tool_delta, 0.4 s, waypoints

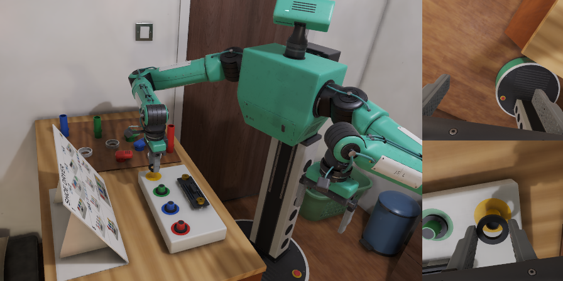R -134 727 1061, 0 100 2, -43 -2 90, 41. L 331 553 657, 1 100 0, -71 0 71, 110. Base. Camera 833, 5 49 87, 99 -11 0

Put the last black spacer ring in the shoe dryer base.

R502501506500500500495 L500500500 B500500500
